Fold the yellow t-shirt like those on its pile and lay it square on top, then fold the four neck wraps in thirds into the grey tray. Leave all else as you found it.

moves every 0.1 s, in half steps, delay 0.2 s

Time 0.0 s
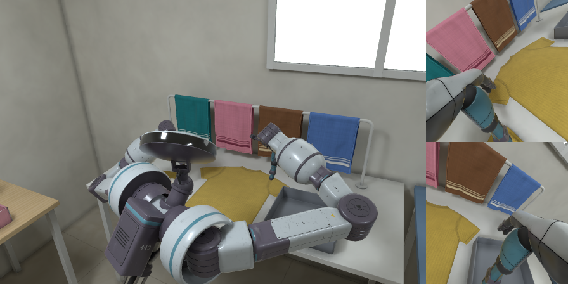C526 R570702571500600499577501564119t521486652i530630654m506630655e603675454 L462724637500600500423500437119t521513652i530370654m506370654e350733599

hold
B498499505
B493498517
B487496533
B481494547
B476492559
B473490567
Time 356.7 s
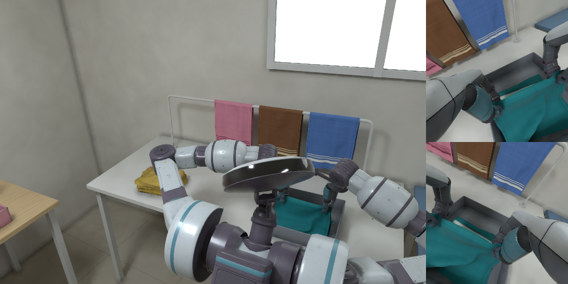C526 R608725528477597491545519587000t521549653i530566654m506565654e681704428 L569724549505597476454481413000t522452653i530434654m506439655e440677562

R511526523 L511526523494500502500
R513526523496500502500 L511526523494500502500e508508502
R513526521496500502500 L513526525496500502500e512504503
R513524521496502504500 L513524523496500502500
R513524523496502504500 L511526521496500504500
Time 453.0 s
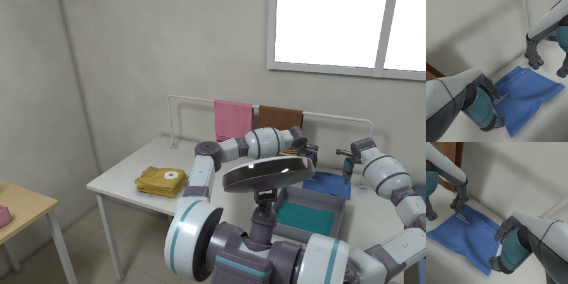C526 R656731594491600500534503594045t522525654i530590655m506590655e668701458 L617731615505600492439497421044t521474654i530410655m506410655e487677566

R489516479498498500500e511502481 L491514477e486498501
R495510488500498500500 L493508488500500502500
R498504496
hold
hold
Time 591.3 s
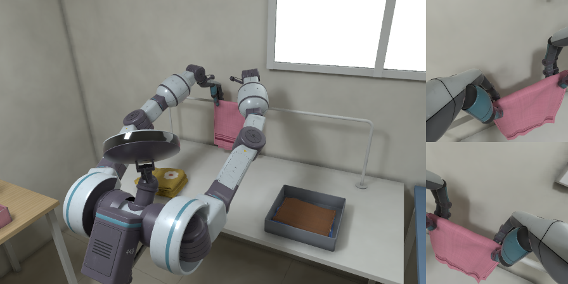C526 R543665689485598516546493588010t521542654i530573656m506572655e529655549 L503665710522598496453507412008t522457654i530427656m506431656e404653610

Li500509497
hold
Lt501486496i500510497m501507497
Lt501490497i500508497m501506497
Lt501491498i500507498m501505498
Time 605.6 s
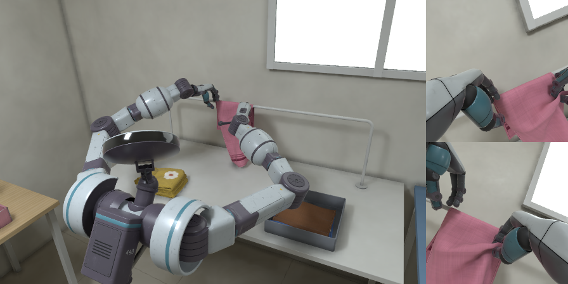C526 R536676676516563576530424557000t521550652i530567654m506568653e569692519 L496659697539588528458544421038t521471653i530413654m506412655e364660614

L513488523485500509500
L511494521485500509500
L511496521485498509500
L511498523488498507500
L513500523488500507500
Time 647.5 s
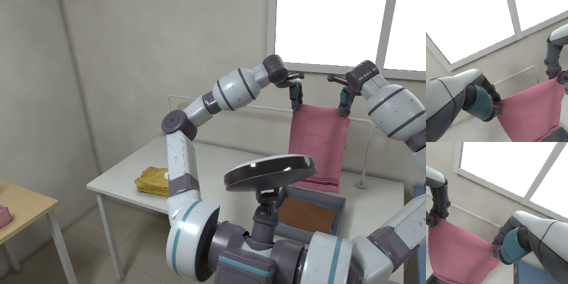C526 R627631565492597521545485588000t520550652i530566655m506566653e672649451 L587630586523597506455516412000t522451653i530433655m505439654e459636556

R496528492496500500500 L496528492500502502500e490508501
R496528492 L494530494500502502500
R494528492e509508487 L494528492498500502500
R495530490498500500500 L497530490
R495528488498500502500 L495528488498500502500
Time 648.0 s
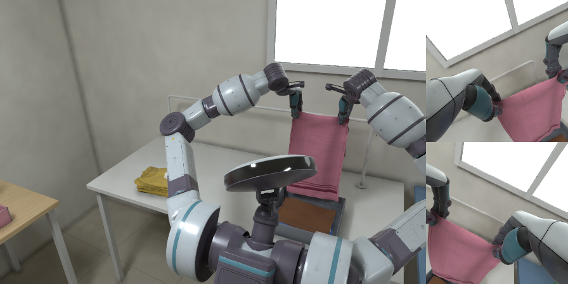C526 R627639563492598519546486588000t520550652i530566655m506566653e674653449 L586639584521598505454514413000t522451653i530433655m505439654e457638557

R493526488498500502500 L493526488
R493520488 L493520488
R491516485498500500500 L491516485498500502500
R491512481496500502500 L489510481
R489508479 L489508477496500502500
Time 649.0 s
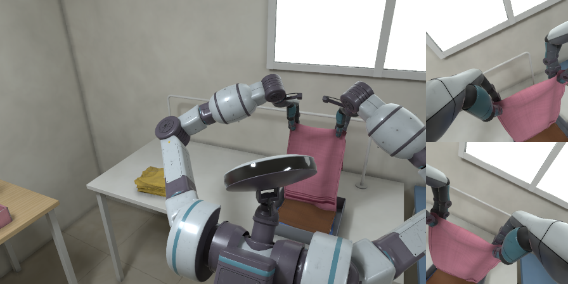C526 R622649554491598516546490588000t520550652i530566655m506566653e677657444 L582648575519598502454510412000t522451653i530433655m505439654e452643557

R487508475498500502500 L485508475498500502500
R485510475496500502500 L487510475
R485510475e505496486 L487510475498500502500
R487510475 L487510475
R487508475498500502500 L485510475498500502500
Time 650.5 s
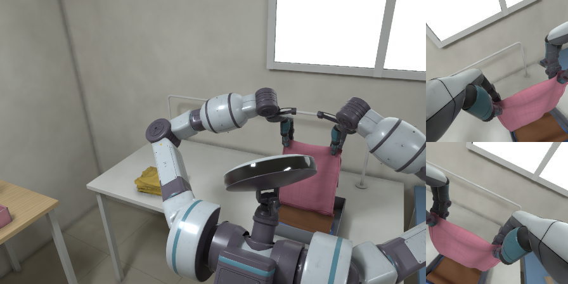C526 R611659534488599511547495588000t520550652i530566655m506566653e681661435 L571658555516599497454505411000t522451653i530433655m505439654e442644555

R489530481498500502500 L489530481
R489530481498500502500e507510484 L489530483498500502500
R489532483e507508486 L491530481
R491532483498500500500 L491532481498500502500
R493532484496500502500 L491530481
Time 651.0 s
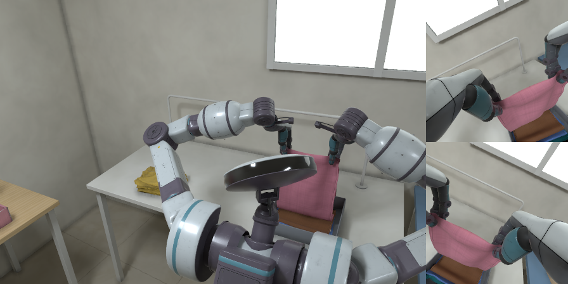C526 R608666529488599510547497588000t520550652i530566655m506566653e683664432 L568666550515599496453503412000t522451653i530433655m505439654e439648556

R493528484 L491528485498500500500e488506497
R495516490 L494518492498500500500
hold
hold
hold
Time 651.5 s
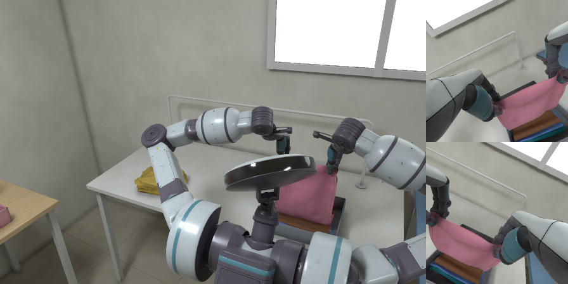C526 R607674525487599509547499588000t520550652i530566655m506566653e684667430 L566673546515599494453502412000t522451653i530433655m505439654e437650555

hold
hold
R498502498 L500502498
R496512492 L496512492
R493524488 L493524486
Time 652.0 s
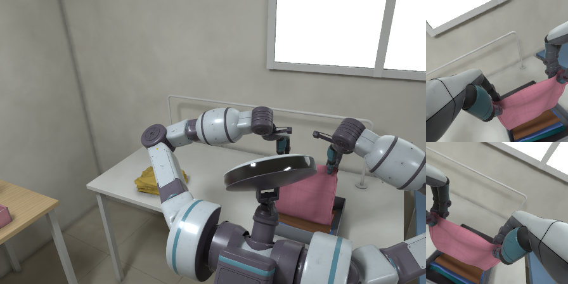C526 R606674525487599508547499588000t520550652i530566655m506566653e684667430 L566673546515599494453502412000t522451653i530433655m505439654e437650555

R491528483 L491528483
R491528483 L491528483498500502500
R491528483498500502500 L491528483
R491530483 L491528483
R491530483 L491530485498500500500
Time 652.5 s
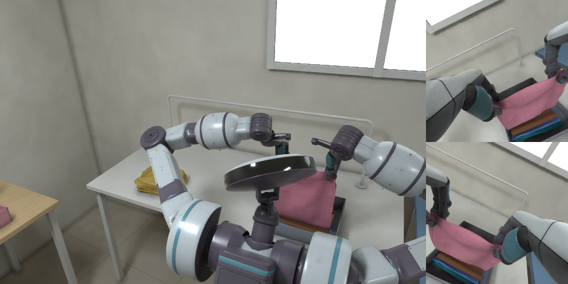C526 R605679522487599508547499588000t520550652i530566655m506566653e685669428 L565678543515599494453502412000t522451653i530433655m505439654e435653556

R491528483498500500500 L491530485
R491528485 L491528483498500502500
R493528486 L493528484
R495528486498500502500 L495528486
R495526486 L495526488
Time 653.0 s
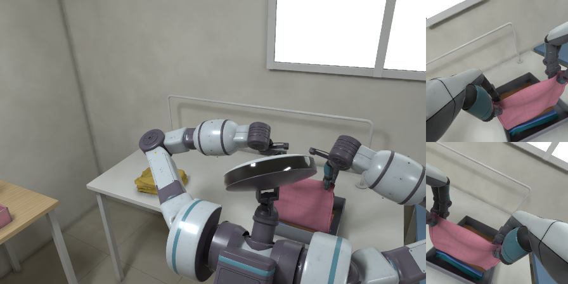C526 R602687517486599507547500588000t520550652i530566655m506566653e685673425 L562687538514599492453500412000t522451653i530433655m505439654e434656556

R493522488 L493522488
R493520490 L493520490498500502500
R494516492 L494516492
R496514494 L496514494
R498510496 L498512494
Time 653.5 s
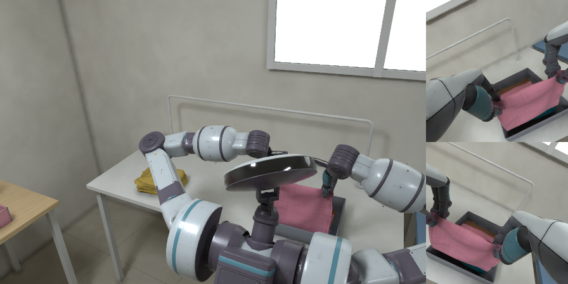C526 R600694513486599506547501588000t520550652i530566655m506566653e686676423 L560693535513599492453499412000t522451653i530433655m505439654e433659556

R498508496 L498508496
hold
hold
L500500500
hold
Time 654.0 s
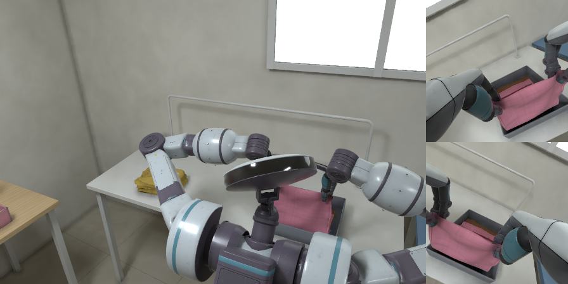C526 R600696512486599506547501588000t520550652i530566655m506566653e686677422 L559696533513599491453498412000t522451653i530433655m505439654e433660556

hold
hold
hold
hold
hold
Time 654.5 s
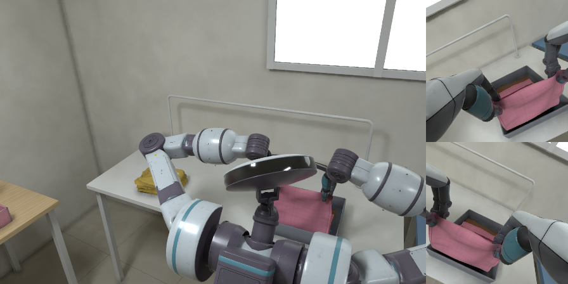C526 R600696512486599506547501588000t520550652i530566655m506566653e686677422 L559696533513599491453498412000t522451653i530433655m505439654e433660556

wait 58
R502504502 L502502502
R504506504498500500500 L504506504
R506508508 L506510508498500500500
R505510510498500502500 L505512510
R507514512 L507514512498500500500
R509516515 L509514515
R511516519498500500500 L511516519498500502500
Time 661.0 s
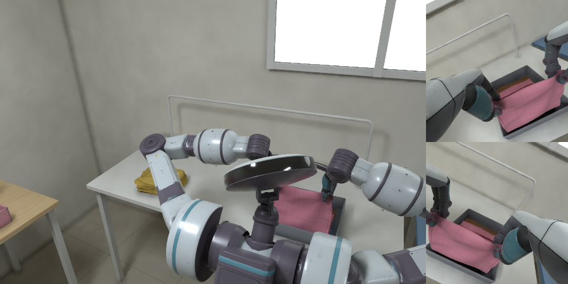C526 R601698513486599505547502588000t520550652i530566655m506566653e686678423 L560697535513599490453497412000t522451653i530433655m505439654e433662557

R513516523498500502500 L511516523
R513518525 L513518525
R513518523 L513518523498500500500
R513516523498500500500 L513518523
R511518523 L511518523498500500500
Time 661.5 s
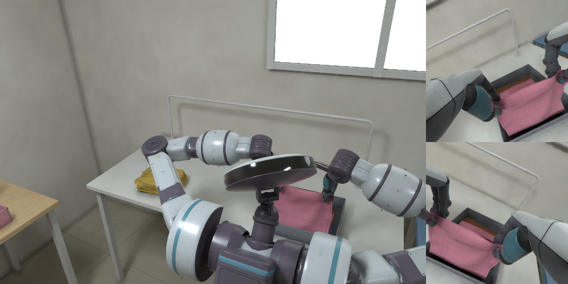C526 R604703519484599503547505588000t520550652i530566655m506566653e686682423 L563702540512599489453495412000t522451653i530433655m505439654e434665558

R511520523498500502500 L511520523498500502500e506504502
R511520521498500502500 L511520521498500502500
R513520521498500502500 L511520521
R513520521e500506500 L511520521498500500500
R511522521498500502500 L511520521498500502500
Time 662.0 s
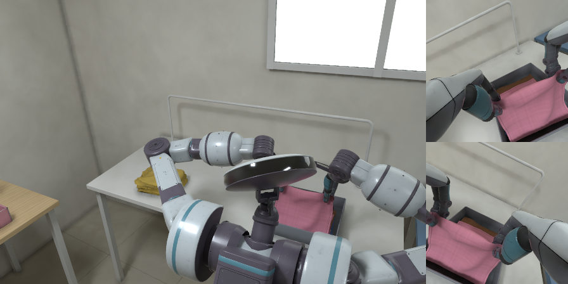C526 R607708525483599501546507588000t520550652i530566655m506566653e686685425 L566707546510599486453493412000t522451653i530433655m505439654e436667558

R511520521 L511520521498500502500
R511522521 L511522521
R511520521498500500500 L511522521498500500500
R511520521498500502500 L511522521498500500500
R511522521498500502500 L511522521498500502500
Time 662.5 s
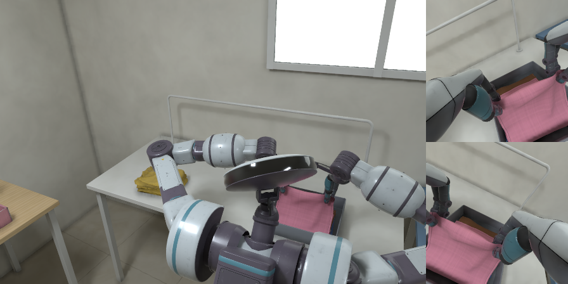C526 R609713530482598499546510588000t520550652i530566655m506566653e685687426 L569712551509598484453490412000t522451653i530433655m505439654e438671559

R511522521 L511522521498498502500
R511522521498500502500 L511522521498498500500e506506502
R511522519 L511522521498500500500
R511522519498500500500 L511520521498500500500
R511520519498500500500e495502510 L509522521498500502500
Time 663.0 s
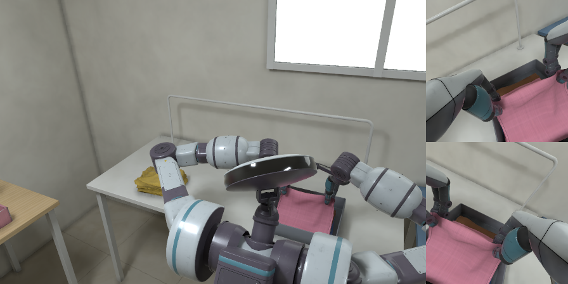C526 R612719535481598497546512588000t520550652i530566655m506566653e684690429 L572718556508598482454488412000t522451653i530433655m505439654e440674560

R511522521498500502500e498502506 L509522521498500502500
R511522521498500502500 L511522519498500500500
R511524519498502502500 L511522519498500500500
R511522519498502502500 L511522521498500502500
R511522521498500502500 L511522521498500502500
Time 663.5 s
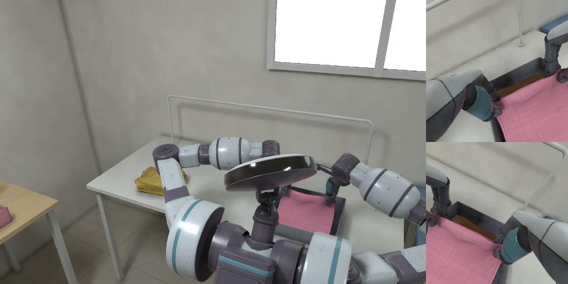C526 R615725541479598494546515588000t520550652i530566655m506566653e684692431 L575725562507598479454485413000t522451653i530433655m505439654e443676561

R511522521 L511522521498500500500
R511522521498500500500 L509522521498500500500
R511522519498500500500 L509522519498500502500
R511522519498500502500 L511522519498500502500
R511522519498500502500 L511522519498500500500e512504503
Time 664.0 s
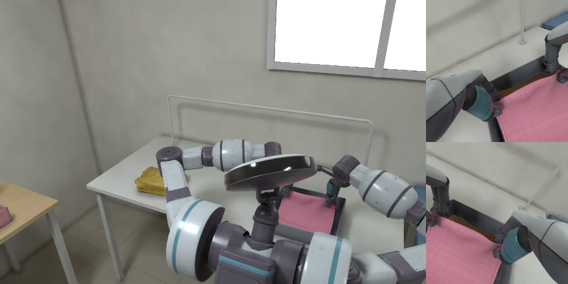C526 R618731547478597491546518587000t520550652i530566655m506566653e683695433 L578731568506597477454482413000t522451653i530433655m505439654e446679562

R511520521 L511522519498500500500
R509520519498500500500 L509520519498500502500
R509518515e496500508 L507518516
R507516512498500502500 L505516512498498500500
R505512510 L505512510
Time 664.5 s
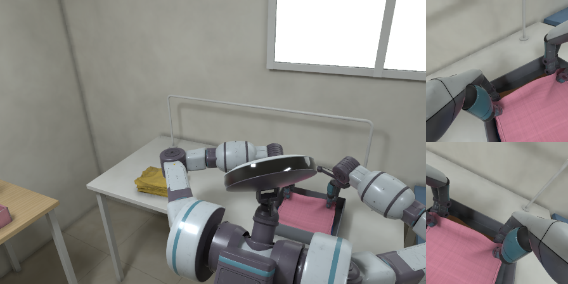C526 R621737552477597489546521587000t520550652i530566655m506566653e681698436 L581737573504597475454479414000t522451653i530433655m505439654e449681563

R504510508 L506510508
R502506506 L504506506500500500500
R502504502
L500500500
hold
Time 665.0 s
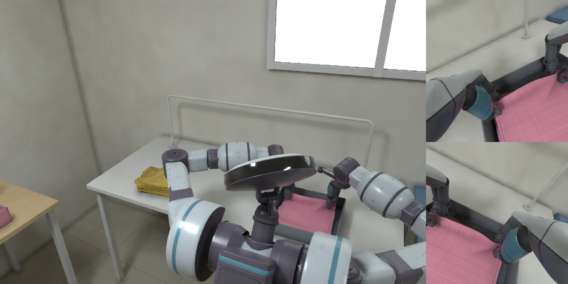C526 R622740554476596488545522586000t520550652i530566655m506566653e680699438 L582740576504596473455478414000t522451653i530433655m505439654e451683563

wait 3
Rt502508498
R500498500502500498500t502503499i500498498m500503500 L500500500502502500500t500500499i499500499m500497500
R500498500504500498500t502493501i500508500m499510501 L500498500504502498500t500508500i499491500m500487501
R498498500506500496500t501486501i500512500m499514501 L500498500506500496500t500513500i500485501m500481501
R498498500506500496500t501485501i500514500 L500498500506500496500t500512500i500487500m500484500
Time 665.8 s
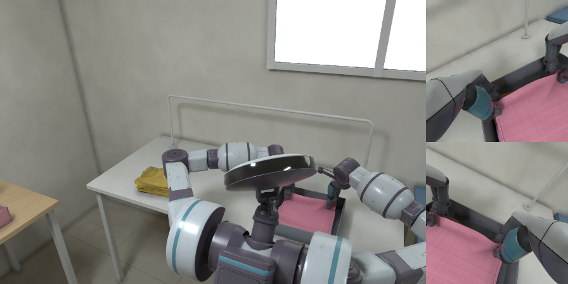C526 R622741554476596488545522586000t520550652i530566655m506567653e681699437 L582740576504596474455478414000t522451653i530433655m505439654e451683563

R500498500506500496500 L500498500506500496500
R502498502506500496500t500496500i500504500 L500498502506500496500t500503500
R502498502508500496500 L500500502508500496500
R500498502510500495500 L500500502510500495500
R502498502512500495500 L502500502510500495500
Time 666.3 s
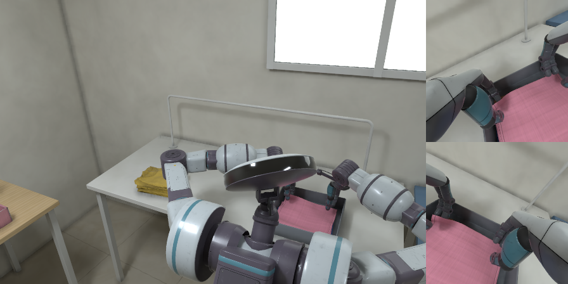C526 R622740555479598494546515587025t521535653i530581654m505581654e681699436 L582739576507598479454484413025t522464653i530419655m505419654e449683563

R502500502510500495500 L502498502510500495500
R502500500510500495500 L502498500510500495500
R500498500508500494500 L500498500510498495500
R500496500506500496500 L500496500508500496500
R498490500504500498500 L500490500504500498500
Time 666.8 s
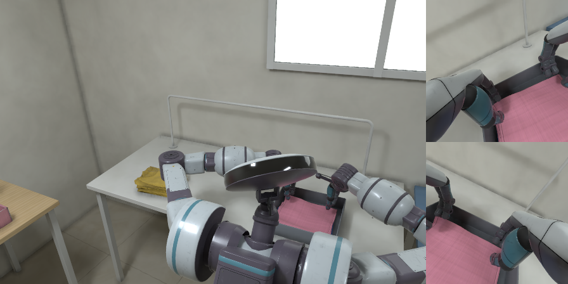C526 R623740556484599504546504588026t521535653i530581655m505581654e682700433 L583739577512599489453496412027t522465653i530419655m505418654e447684562

R500482500e502488500 L500484502
R500476500e502482502 L500476500e498482502
R500472500 L500470500
R500468500 L500468500
R500466500 L500468500
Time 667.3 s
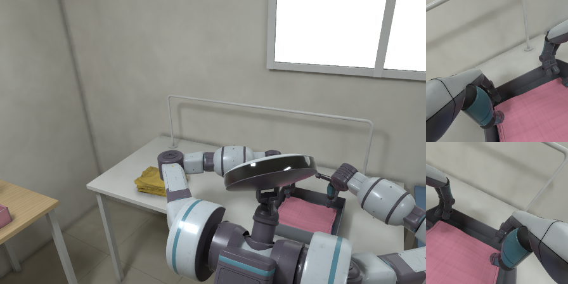C526 R623736556486599507547500589026t521535653i530581655m505581654e682699432 L583736577514599493453500412027t522465653i530419655m505418654e446683562

R500468500496500502500 L500468500496500502500
R502468502494500504500 L500468500494500504500
R500468502494500504500 L502468502492500504500
R498468500492500504500 L502466500492500504500e508478502
R500466500492500504500e499476514 L500464500492500504500e508474498
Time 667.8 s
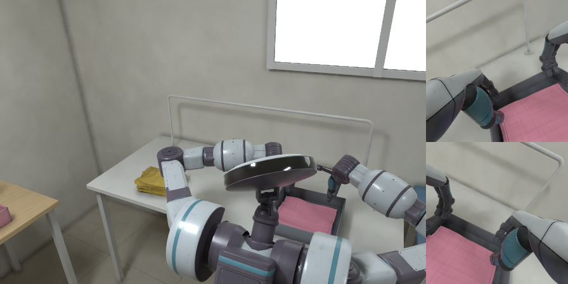C526 R623727556485599505547503588026t521535653i530581655m505581654e682695434 L583727577513599491454497411027t522465653i530419655m505418654e447679562

R500464500492500504500 L498464500494500504500
R500460498494500504500 L500462498494500504500
R498466498492500504500 L498466498492500506500
R500462498492500504500 L500460498492500504500
R498460498492500504500 L500460498492502504500
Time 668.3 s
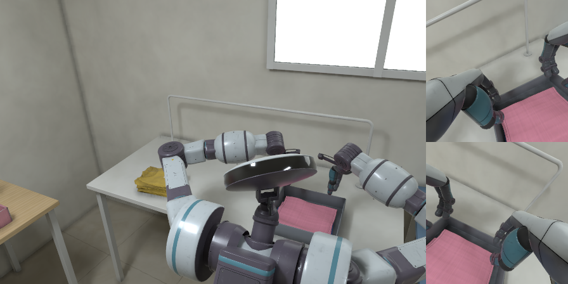C526 R623718555482598498546510588026t521535653i530581655m505581654e682690438 L582718577509598484454490412027t522465653i530419655m505418654e449673563

R498458498494500504500 L498458498492502504500e512476501
R498458498492500504500e497474514 L498458496492500504500e512474497
R500456496492500506500e495466512 L498456496494500506500e512474499
R498450498494500504500 L500452498494500504500
R496464496494500504500 L498464496494500504500
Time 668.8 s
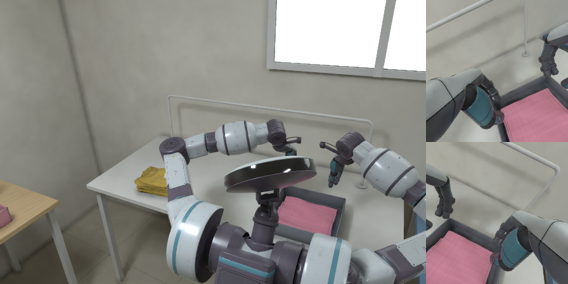C526 R622708554478597491546518587026t521535653i530581655m505581654e680685442 L582707576506597476454481413027t522465653i530419655m505418654e451668563

R500468500494500504500 L498468500494500504500
R500484500 L500482500
R500494500
hold
hold
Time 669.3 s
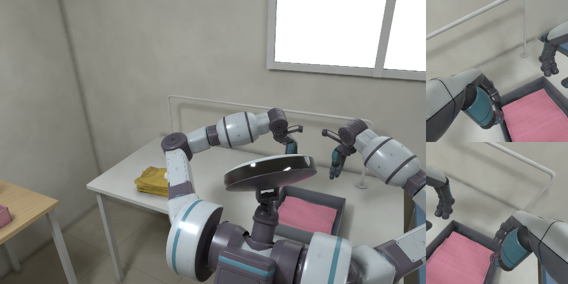C526 R622698554475596486545524586026t521535653i530581655m505581654e679679445 L582697575503596471455476414027t522465653i530419655m505418654e454664563

hold
hold
hold
hold
hold
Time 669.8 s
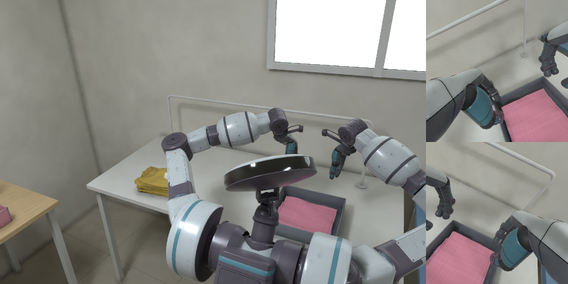C526 R622698554475596486545524586026t521535653i530581655m505581654e679679445 L582697575503596471455476414027t522465653i530419655m505418654e454664563

hold
hold
hold
hold
hold
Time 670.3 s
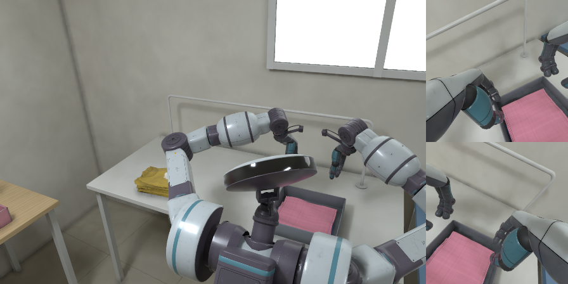C526 R622698554475596486545524586026t521535653i530581655m505581654e679679445 L582697575503596471455476414027t522465653i530419655m505418654e454664563

done
